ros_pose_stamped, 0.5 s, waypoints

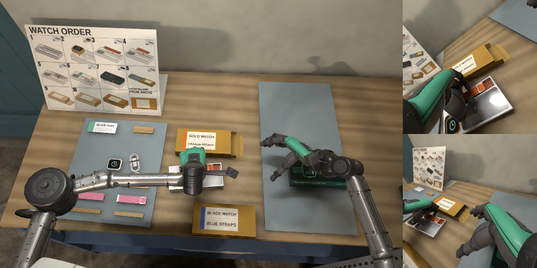R 532 -318 109, -14 62 -77, 98 20 -1, 95, tips 15 -8 124, 21 101 125, 4 102 125, -12 102 122, -28 99 105. L 530 -112 20, 0 -2 -100, -99 -12 0, 8, tips 17 -30 107, 18 -63 108, 6 -45 64, -10 -42 58, -22 -41 53. Base. Camera 186 -154 907, 47 4 -88, 6 -100 -2
right_pose: {position: {x: 0.5324, y: -0.3177, z: 0.1088}, orientation: {x: -0.595, y: -0.729, z: -0.210, w: 0.265}}
right_gripper: {position: 0.0949}
right_thumb: {thumb_x: 0.0152, thumb_y: -0.0082, thumb_z: 0.1243}
right_index: {index_x: 0.0205, index_y: 0.1012, index_z: 0.1254}
right_middle: {middle_x: 0.0043, middle_y: 0.1021, middle_z: 0.1251}
right_ring: {ring_x: -0.0122, ring_y: 0.1020, ring_z: 0.1217}
right_little: {little_x: -0.0277, little_y: 0.0989, little_z: 0.1052}
left_pose: {position: {x: 0.5304, y: -0.1122, z: 0.0198}, orientation: {x: 0.747, y: -0.664, z: 0.006, w: 0.008}}
left_gripper: {position: 0.0085}
left_thumb: {thumb_x: 0.0175, thumb_y: -0.0302, thumb_z: 0.1067}
left_index: {index_x: 0.0180, index_y: -0.0625, index_z: 0.1081}
left_middle: {middle_x: 0.0063, middle_y: -0.0448, middle_z: 0.0643}
left_ring: {ring_x: -0.0103, ring_y: -0.0417, ring_z: 0.0578}
left_little: {little_x: -0.0216, little_y: -0.0410, little_z: 0.0525}
base: {forward: 0.0000, left: 0.0000, turn_left: 0.000}

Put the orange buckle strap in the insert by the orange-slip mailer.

right_pose: {position: {x: 0.5324, y: -0.3176, z: 0.1088}, orientation: {x: -0.598, y: -0.730, z: -0.205, w: 0.260}}
right_gripper: {position: 0.0937}
right_thumb: {thumb_x: 0.0152, thumb_y: -0.0077, thumb_z: 0.1239}
right_index: {index_x: 0.0206, index_y: 0.1011, index_z: 0.1254}
right_middle: {middle_x: 0.0043, middle_y: 0.1027, middle_z: 0.1251}
right_ring: {ring_x: -0.0122, ring_y: 0.1025, ring_z: 0.1216}
right_little: {little_x: -0.0282, little_y: 0.1010, little_z: 0.1040}
left_pose: {position: {x: 0.5304, y: -0.1122, z: 0.0198}, orientation: {x: 0.747, y: -0.665, z: 0.005, w: 0.006}}
left_gripper: {position: 0.0176}
left_thumb: {thumb_x: 0.0169, thumb_y: -0.0238, thumb_z: 0.1072}
left_index: {index_x: 0.0168, index_y: -0.0693, index_z: 0.1080}
left_middle: {middle_x: 0.0063, middle_y: -0.0439, middle_z: 0.0688}
left_ring: {ring_x: -0.0103, ring_y: -0.0412, ring_z: 0.0608}
left_little: {little_x: -0.0216, little_y: -0.0410, little_z: 0.0550}
base: {forward: 0.0001, left: 0.0002, turn_left: -0.001}
